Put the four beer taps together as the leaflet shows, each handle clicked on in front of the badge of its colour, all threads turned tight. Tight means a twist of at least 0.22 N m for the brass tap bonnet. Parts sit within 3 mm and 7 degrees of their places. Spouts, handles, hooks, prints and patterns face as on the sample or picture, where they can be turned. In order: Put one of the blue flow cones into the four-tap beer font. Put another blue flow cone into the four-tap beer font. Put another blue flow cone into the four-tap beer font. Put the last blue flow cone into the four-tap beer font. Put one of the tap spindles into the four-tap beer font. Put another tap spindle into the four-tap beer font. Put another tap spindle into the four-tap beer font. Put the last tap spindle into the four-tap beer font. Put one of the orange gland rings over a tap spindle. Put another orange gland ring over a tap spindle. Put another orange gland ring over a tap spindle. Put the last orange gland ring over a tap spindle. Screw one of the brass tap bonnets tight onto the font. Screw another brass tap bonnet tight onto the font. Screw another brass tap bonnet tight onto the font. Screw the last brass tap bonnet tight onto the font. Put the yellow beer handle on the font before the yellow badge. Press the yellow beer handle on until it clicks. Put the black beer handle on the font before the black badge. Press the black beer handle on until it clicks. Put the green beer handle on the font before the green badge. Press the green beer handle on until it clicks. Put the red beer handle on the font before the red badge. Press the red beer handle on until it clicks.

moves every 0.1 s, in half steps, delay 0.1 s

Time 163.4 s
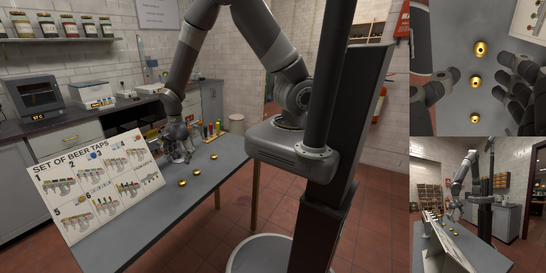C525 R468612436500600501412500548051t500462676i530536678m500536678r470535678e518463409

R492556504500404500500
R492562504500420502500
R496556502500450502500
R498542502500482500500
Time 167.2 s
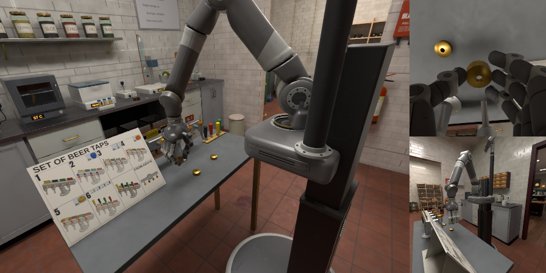C525 R465614444500600500426500433035t500472675i530523677m500530678r470524677e518464427

R501456520500464500500
R503454518500462500500
R501454518500462500500
R501456518500464498500
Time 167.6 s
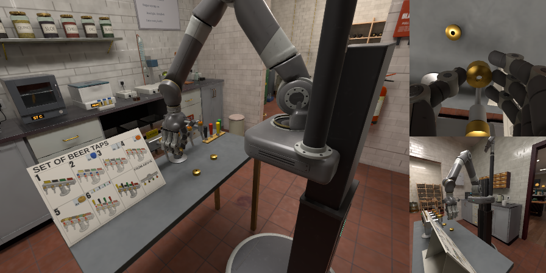C525 R465604448499600500448500414035t500472675i530523677m500530678r470524677e526460430

R501456518500464498500
R501454518500464500500
R501454518500464500500
R501456518500464500500
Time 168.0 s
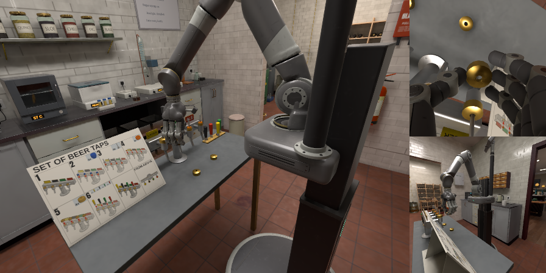C525 R465594452499600500474500403035t500472675i530523677m500530678r470524677e533456432

R501456520500464500500
R499456520500464498500
R499458524500464498500
R498462528500462500500
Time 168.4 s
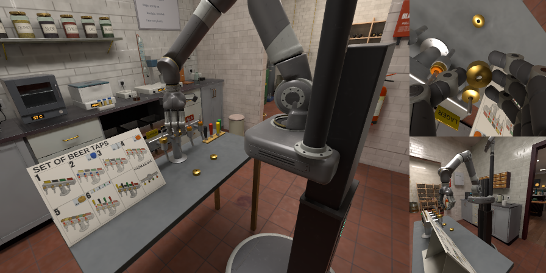C525 R465584457500600500503500400035t500472675i530523677m500530678r470524677e539454432

R496464532500462500500
R494468536500464500500
R489476543500466500500
R483488557500472500500
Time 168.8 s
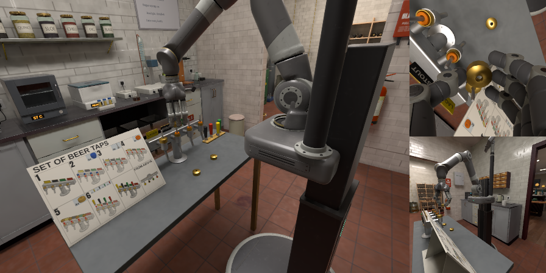C525 R464576465499600500531500405035t500472675i530523677m500530678r470524677e542453434

R480500563500480500500
R485512547
R490514525502498500500
R497508510t500505499i500499500m500491498
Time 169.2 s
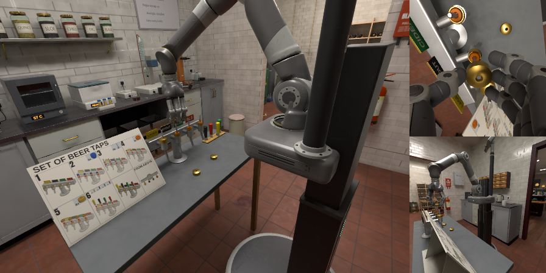C525 R461577476500600500543500410035t500472675i530523677m500530678r470524677e538456441

R500502502
hold
hold
R498500500
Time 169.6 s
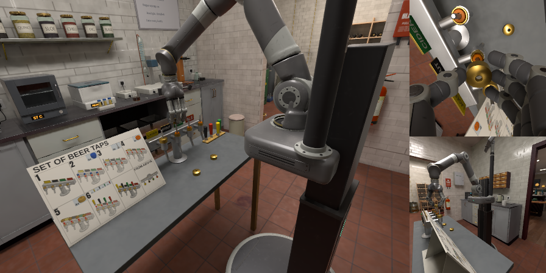C525 R460578477500600500543501410035t500471675i530523677m500530678r470524677e538457442

R496506502
R498520502
R500530500e486508503
R500528500e486508501
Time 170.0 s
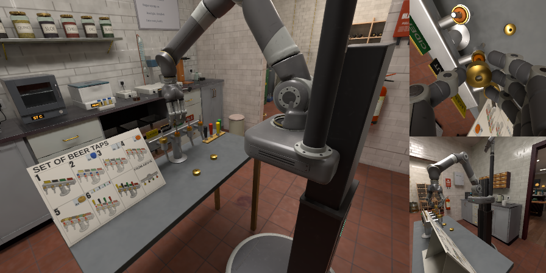C525 R460581477500600500543501410035t500471675i530523677m500530678r470524677e536458442

R500522500
R500520500
R500522500
R500530500
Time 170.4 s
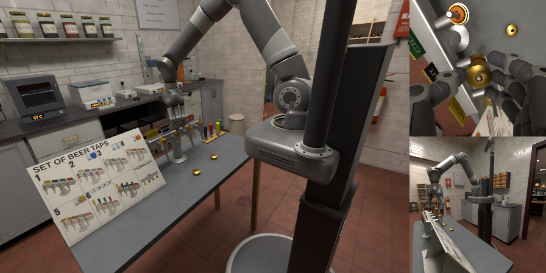C525 R460586477500600501543501410035t500471675i530523677m500530678r470524677e534460443

R500538500
R502534500
R500522500
R500508498
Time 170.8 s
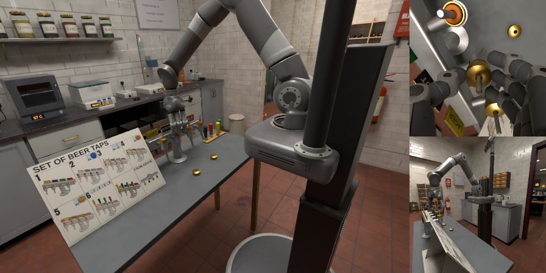C525 R460593477500600500543500410035t500471675i530523677m500530678r470524677e531462446

hold
hold
R500502500500528500500t500507498i500499500m500491497r500498500
R500502500500558500500t500508498m500490497
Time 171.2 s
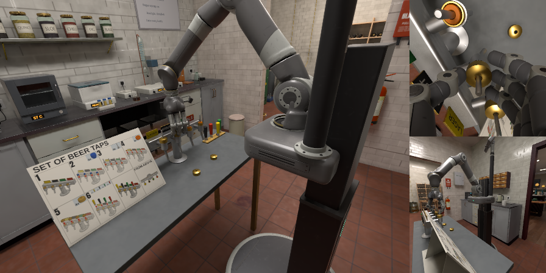C525 R460594477500600501540501408035t500471676i530523677m500530678r470524677e530462446

R500502500500580500500t500509498i500498500r500498500
R502502500500596502500
R502500498500604502500r500499500
R502500498498606500500
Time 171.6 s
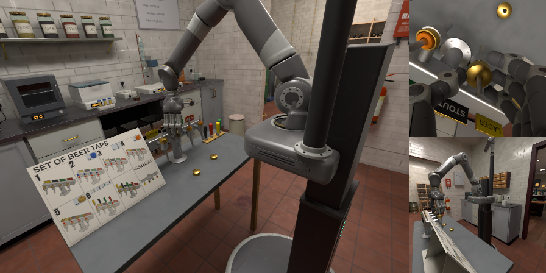C525 R460594477499600501476501403035t500472676i530521677m500530678r470522677e529462442

R502502498498606500500e482502471
R502502498500604500500
R502500498500604500500m500488498r500499500
R502502498500606500500
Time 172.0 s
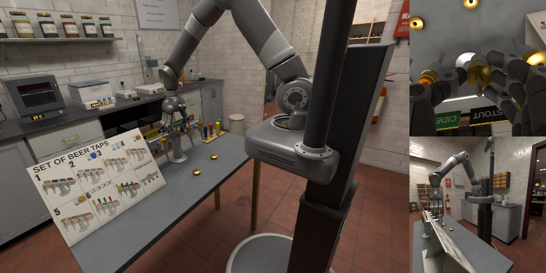C525 R461594477499600501413500451035t500472676i530521677m500530678r470521677e525462436

R500502498500606500500
R500502498500604500500
R500502498498604502500
R500502498500606502500e480506467
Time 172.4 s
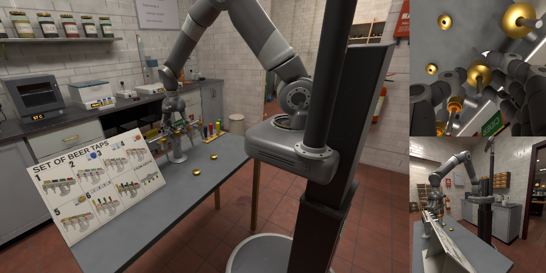C525 R460594476500600501404500529035t500473676i530521677m500530679r470520677e522462430

R500502498500604500500t500508498i500499500m500487497r500499500
R500502498500604500500
R500502498498604500500
R500502498498604500500
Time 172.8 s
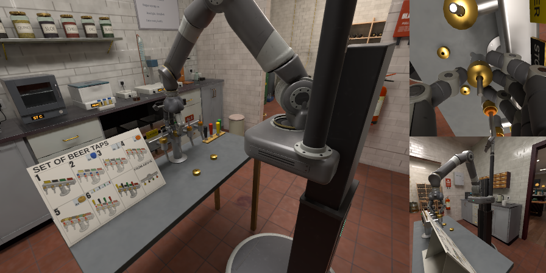C525 R460594476499600501456499590034t500473676i530520677m500531679r470520677e518464423

R500502500500606500500e474516462
R500502500500606500500
R500502500500604500500
R500502500500604500500
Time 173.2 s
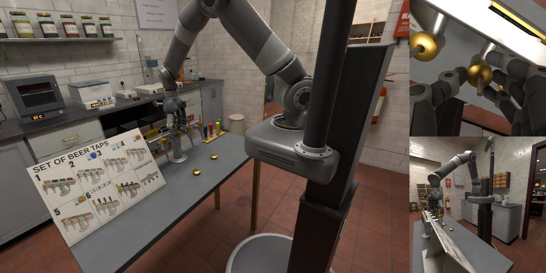C525 R460594476499600500535500594034t500473676i530520677m500531679r470519677e513467415

R502502500498604500500
R502502500498604500500t500508498i500499500m500485496
R502502500500606500500e469534456
R502502500500606500500
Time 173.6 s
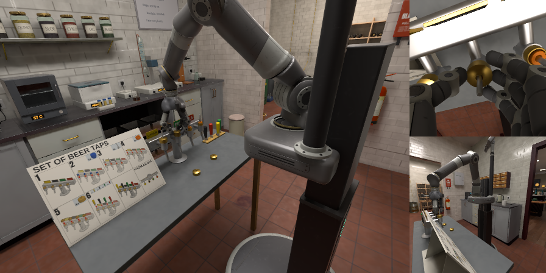C525 R459594476499600500592500540034t500473676i530519677m500530679r470519677e507472408

R502502500500604500500
R502502500500604500500
R502502500498604500500
R502502500498604500500
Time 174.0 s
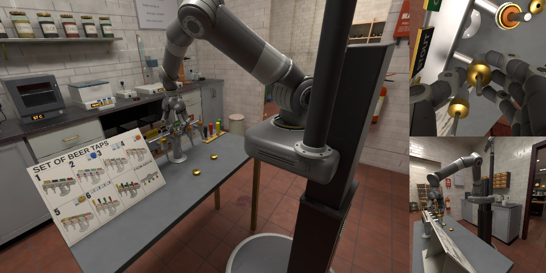C525 R460594477499600501592501461034t500472676i530519677m500530679r470519677e501480398

R502502500500604500500
R502502498500604500500
R502502498498606500500
R502502500498598500500
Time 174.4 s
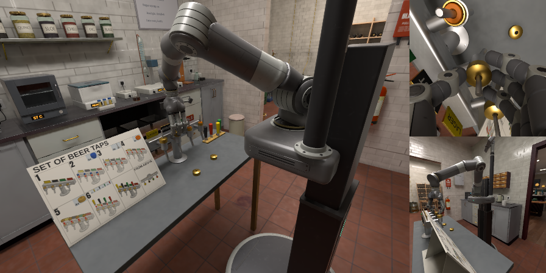C525 R460594477499600501535501406034t500472676i530519677m500529679r470519677e495491390

R502502500500558500500
R500502498500520500500
R500502500
hold
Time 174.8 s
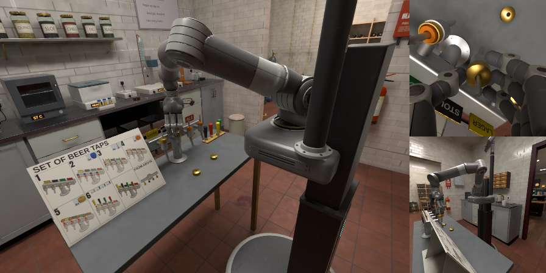C525 R460594477499600501498501400034t500472676i530519677m500529679r470519677e492499386

Rt500508498m500490498
R500502500500496500500t500503499m500497499e496510498
R500502500500492500500t500499500i500501500m500501500r500501500e494516496
R500502498500484500500t500497500i500503500m500502500r500502500e494516496
R500502500498472500500t500496500i500504500m500503500r500504500
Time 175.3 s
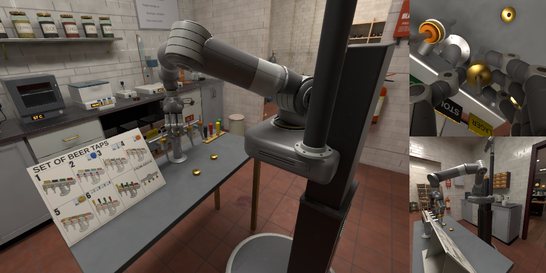C525 R460594477499600501500501400036t500471676i530519677m500530679r470519677e491501386

R500502500500440498500t500496500i500505500m500504500r500505500
R500500500500408498500t500492500i500512501m500506500r500512501
R498498500500394500500t500494499i500511501m500502499r500511501
R498498500500392500500t500497499i500509501r500509501
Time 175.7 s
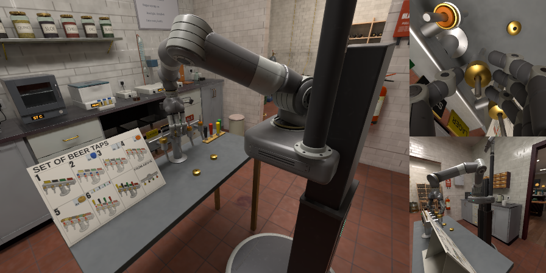C525 R460595477500600500544500410045t500466676i530525677m500534679r470525677e493495388

R500498500500392500500
R500498498500392500500
R500500498502394500500
R500500498500394500500i500501500
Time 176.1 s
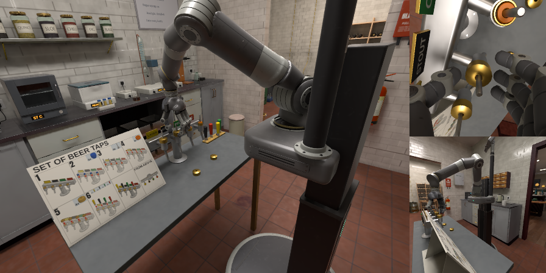C525 R460594476500600500596500473048t500463676i530533678m500535678r470534678e499483397

R502500498500394500500
R502498500500396500500
R502498498500396500500
R500498498500394500500
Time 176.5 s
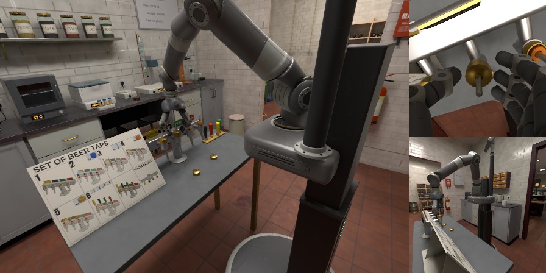C525 R460595476500600500586500551048t500463676i530534678m500535678r470534678e506474405

R502500498500394500500
R502500500500394500500
R502500500500392500500
R502500500500392500500
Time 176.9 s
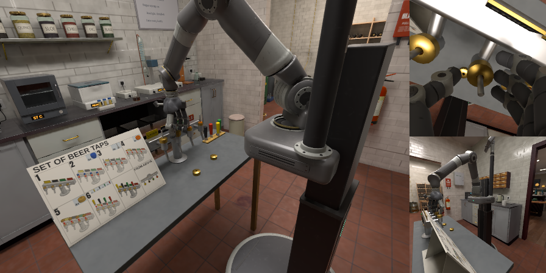C525 R460594476500600500520500598048t500463676i530534678m500535678r470534678e512468415

R502500500500392500500
R504500500500394500500
R502498502500394500500
R502498502500394500500
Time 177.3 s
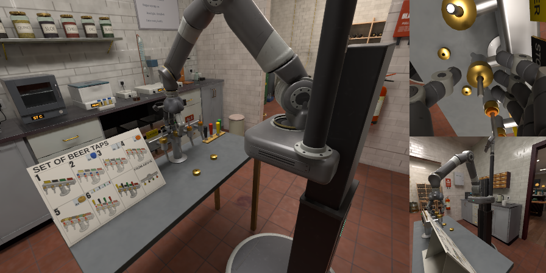C525 R460595476499600500440499580048t500463676i530534678m500535678r470534678e518464423

R502500502500392500500e515494525
R502502502500392498500
R500500502500394498500
R500498502500394500500
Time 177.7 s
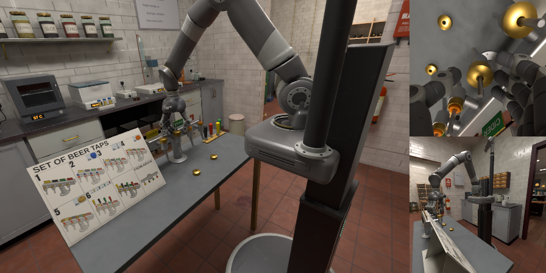C525 R461595476500600500400500510048t500463676i530534678m500535678r470534678e521463429

R500498502500392500500
R500500502500392500500
R498502502500392500500
R498500502500392500500
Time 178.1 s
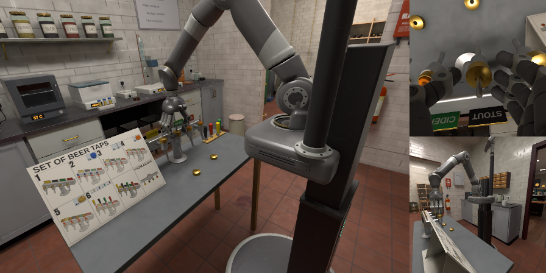C525 R461594477500600500426500433048t500463676i530534678m500535678r470534678e525462436

R498500502500394500500
R498500500500394500500e511502521
R498500500500392500500
R498500498500398500500
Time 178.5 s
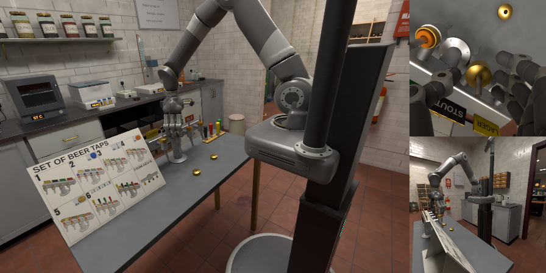C525 R460594477500600500500500400048t500463676i530534678m500535678r470534678e528462442

R500500500500436500500
R500500500500476500500
hold
hold
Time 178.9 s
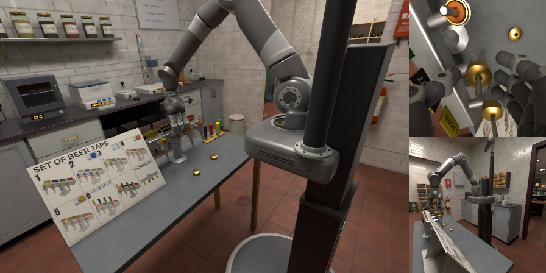C525 R460594477500600500549500413048t500463676i530534678m500535678r470534678e530463446

Rt500503500i500497500m500497500r500497500
Rt500511500i500489500m500489500r500490500
Rt500502500i500499500m500499500r500499500
Rt500501500i500498500m500499500r500499500
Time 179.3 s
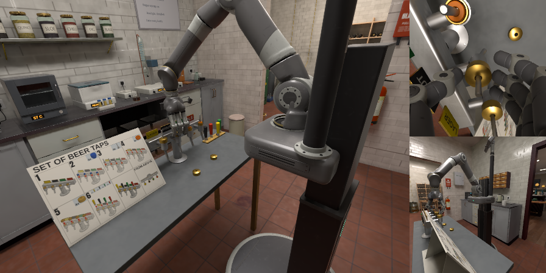C525 R460595477500600500549500413039t500468676i530529678m500530678r470529678e530463446

Rt500499500i500496500r500496500
Ri500495500r500496500
Ri500495500r500496500
Rt500502500i500499500m500498500r500501500
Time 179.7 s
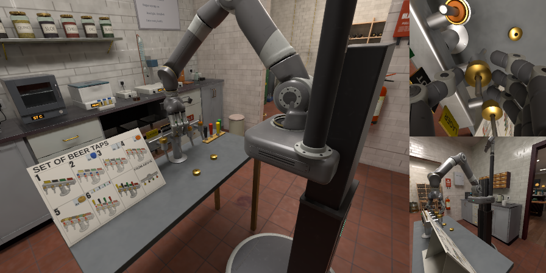C525 R460594477500600500549500413041t500467676i530526678m500531678r470526678e530463446

Rt500507498i500498499m500496499r500498499
Rt500511498i500496499m500494499r500496499
R500500500500504500500t500511497m500493499r500495499
R502500500500524500500t500510497i500496499m500492498r500496499
R502498498500550500500t500510497i500497499m500491498r500496499
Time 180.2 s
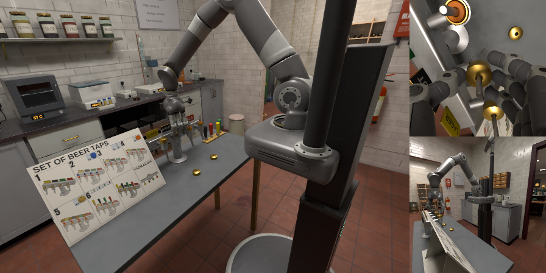C525 R460595477500600500545500411036t500471675i530522677m500531678r470523677e530463446

R502498498500578500500i500497499
R504500498500598500500r500498500
R504500498500606500500m500490498
R504498498500608500500e484498467
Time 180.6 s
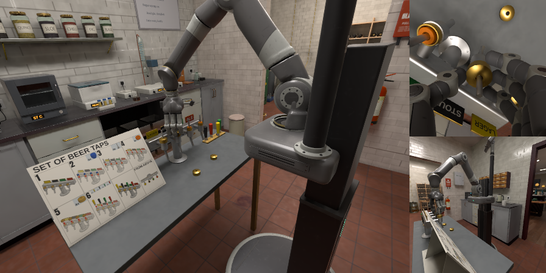C525 R460595477500600500485500401036t500471675i530519676m500531678r470520676e528462442

R504498496500608500500
R502500496500608500500
R502500496500608500500
R502498496500606500500
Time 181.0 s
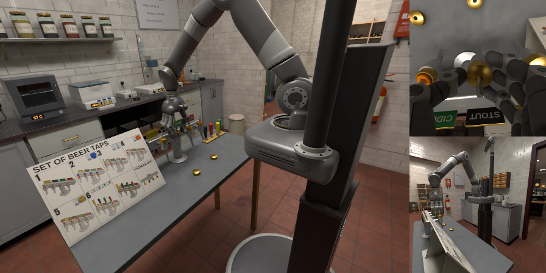C525 R460595477500600500417500444036t500472675i530519676m500531678r470519676e525462436

R500500496500606500500
R500500496500608502500e482502465
R500498496500608502500
R500498496500606500500
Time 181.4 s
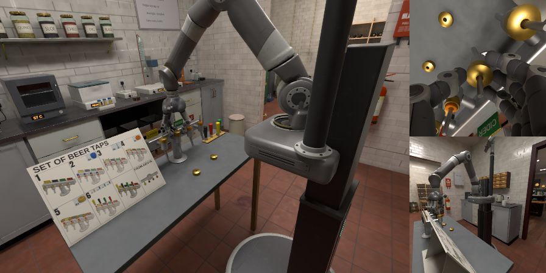C525 R461595476499600500403499523036t500472675i530519676m500531679r470519676e521463430

R498500496498604500500
R498500498500606500500t500509498i500499500m500488497r500499500
R498498498500606500500
R498498498500606500500
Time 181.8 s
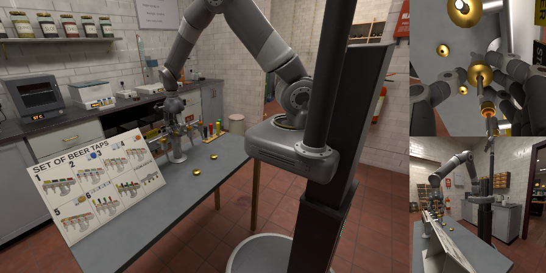C525 R460595476500600500451499587036t500473675i530518676m500532679r470519676e517464423

R498500500500606500500e474516460
R498500500500604500500i500499500m500486497r500499500
R498500500500606500500
R500500502500606500500
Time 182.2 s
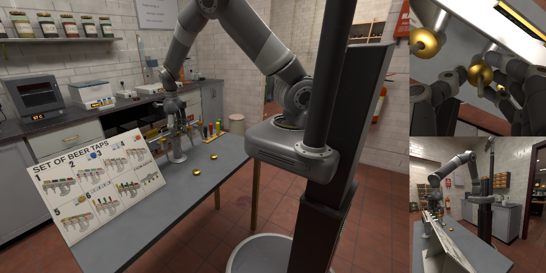C525 R460595476500600500530500595036t500473675i530517676m500532679r470518676e512468415

R500500502500606500500
R500500502500606500500e473530456
R500500502500604500500
R502500500500604500500
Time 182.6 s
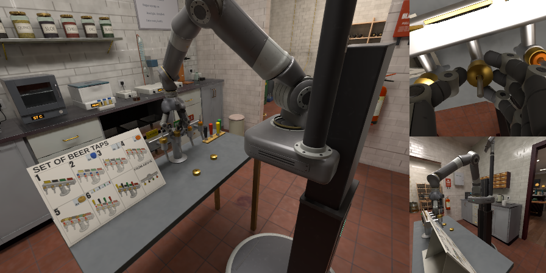C525 R459595476500600500590500543036t500472676i530517676m500531679r470518676e506473406

R502500502500606500500
R502500502500606500500
R504500500500606500500
R504500500500606500500
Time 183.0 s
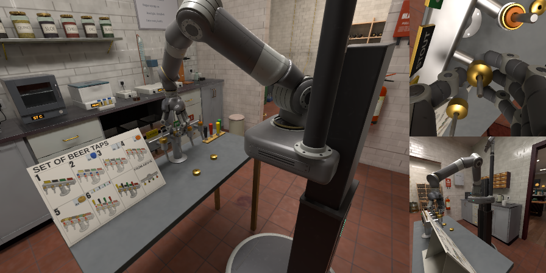C525 R459595477500600500593500463036t500472676i530517676m500531679r470518676e500482398

R504500500500606500500
R504500500500606500500
R504500498500606500500
R504500498500600500500
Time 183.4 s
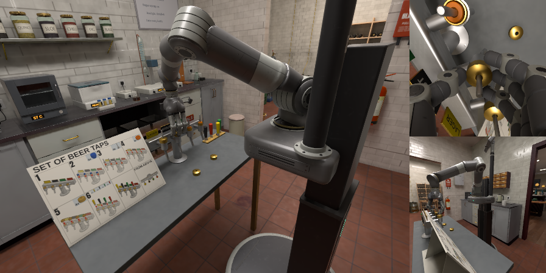C525 R460595477500600501536501407036t500471676i530517676m500530679r470518676e494493390

R504500498498564500500
hold
R502500498500502500500
hold
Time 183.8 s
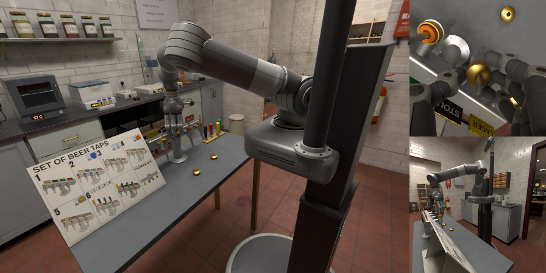C525 R460595477499600500498500400036t500471676i530517676m500530679r470518676e491501386

Rt500509497m500491497e498504500
R502500498498496500500t500504499m500496499e496508498
R502500498500492500500t500499500i500501500m500501500r500501500e496512498
R502500498500486500500t500498500i500502500m500502500r500502500e496514496
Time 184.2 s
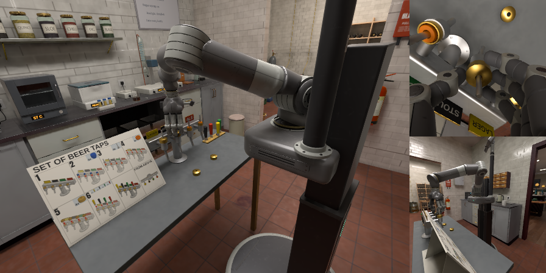C525 R460595477499600500499500400037t500471676i530517676m500531679r470518676e490502385

R502500498500476500500t500497500i500504500m500503500r500504500
R500500500500444498500t500496500i500505500m500504500r500505500
R498500500500410498500t500492500i500513501m500505500r500513501
R498500500500394500500i500513501m500502499r500512501
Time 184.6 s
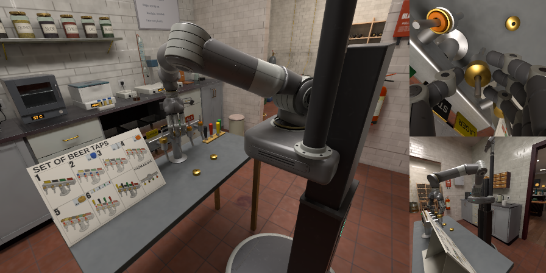C525 R460595477500600501532501405044t500467676i530521676m500534679r470522676e491501386

R500500500500392500500t500497499i500511501m500500499r500510501
R500498500500392500500i500506501
R500498498500392500500t500501500r500503501
R500498498500392500500t500501500e526454532
